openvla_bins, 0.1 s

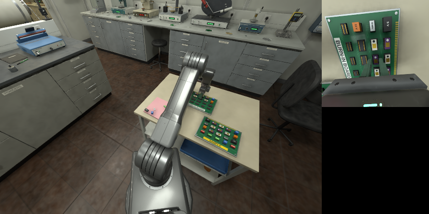R 348 -92 1003, 0 66 75, 54 -63 56, 21. Base. Camera 737, 0 -66 -75

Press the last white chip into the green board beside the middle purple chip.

123 129 122 128 124 124 57 128 128 128
